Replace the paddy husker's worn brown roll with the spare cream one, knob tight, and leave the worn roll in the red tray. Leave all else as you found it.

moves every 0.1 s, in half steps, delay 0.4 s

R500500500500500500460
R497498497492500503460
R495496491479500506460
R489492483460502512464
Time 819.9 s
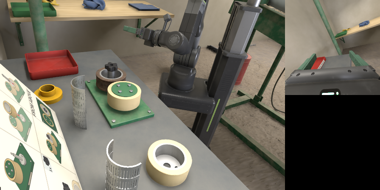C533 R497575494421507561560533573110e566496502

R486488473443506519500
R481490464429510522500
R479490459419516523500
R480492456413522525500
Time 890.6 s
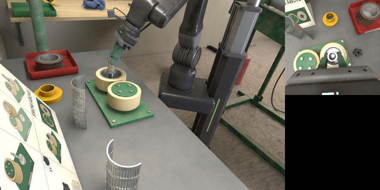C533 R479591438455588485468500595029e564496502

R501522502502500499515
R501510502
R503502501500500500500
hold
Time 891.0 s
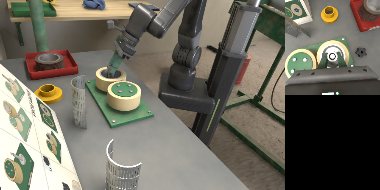C533 R479601438455588485468500595029e560497498

hold
hold
R499480503
R499462503
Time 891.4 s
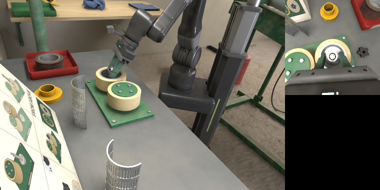C533 R479604438455588485468500595044e559497496

R496448508499502498500
R493442515499506496524
R481442535494518489500
R470452553493528481500
R464476571492540473500
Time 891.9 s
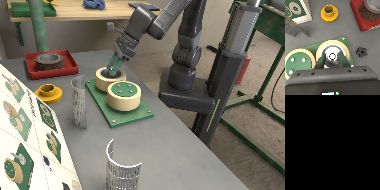C533 R479600438455588485468500595044e561497498

R465500579490550467500
R469528579492556467500
R476550575496558465500
R485568565500558466500
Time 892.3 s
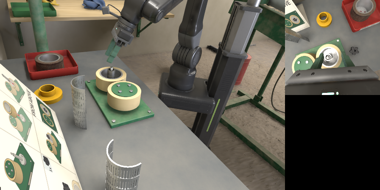C533 R475588444461591487480505598068e564496503

R492574554502554471500
R498572541504544477500
R500562530505532483500
R502548518503520490500
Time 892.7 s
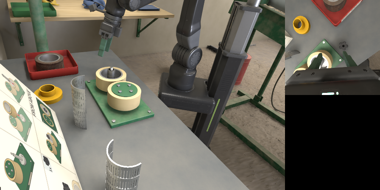C533 R469593461481598493521511597068e556497500

R503532509502512495500
R504516505
R501504502
hold
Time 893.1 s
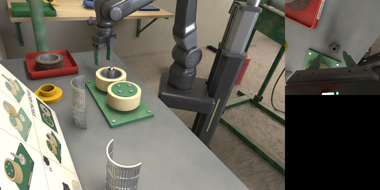C533 R467608470498600499553502585068e543500495

hold
R503504501500510500500
R500510500500522500500
R500516500500532500500
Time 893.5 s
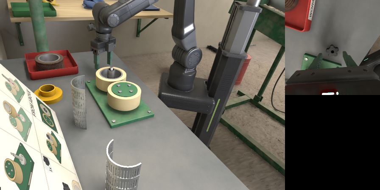C533 R467613471500600500558500581068e540501493

R500520500498536501500
R500524500498528501500
R500528500500514500500
R501528502500506500500
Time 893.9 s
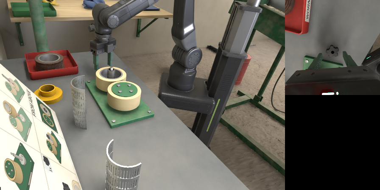C533 R467615471500600500566500575068e539501493

R503526501501502502460
R503514501501500502460
R503504501500500500460
R501498502
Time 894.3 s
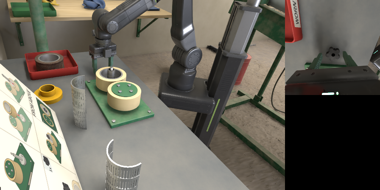C533 R467620471500600500578500562068e536503491

R501498502500500500460
R501498502500498500490
R503498501500498500490
R502498499500500500490
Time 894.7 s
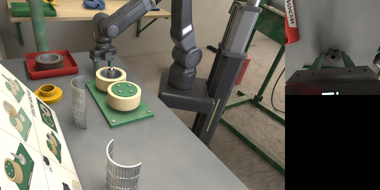C533 R467623471500600500579500562050e534503490

hold
hold
R501498502
hold
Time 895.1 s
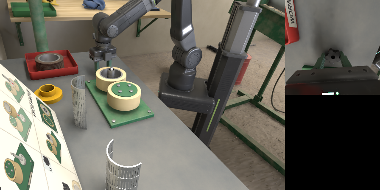C533 R467623471500600500578500562047e534504490

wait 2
R501482502500498500500
R501462504500494500500
R501442504498482501500
R501430504500468500500
R504418499500452500500
R507412491500440500500
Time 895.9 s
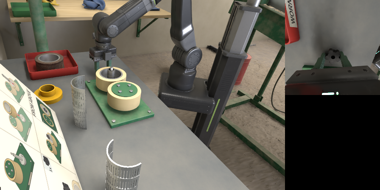C533 R467622471500600500578500563047e535503491

R513416478500434500500
R517426466500430500500
R521440452500428500500
R525454440499430498500
